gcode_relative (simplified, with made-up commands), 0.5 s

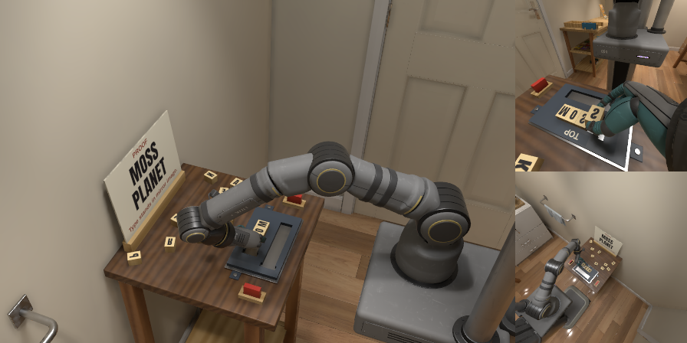R 461 44 65, 12 -67 -74, -99 0 -15, 17, tips 13 18 105, 14 57 105, 6 38 52. Base. Camera 158 845 1021, 26 -71 -66, -94 -35 1

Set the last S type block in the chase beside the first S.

G91 G1 X0.3 Y-0.1 Z-15.7 A0.1 B0.0 C-0.2 S1.7
M100 (thumb) 1.5 0.4 -0.5
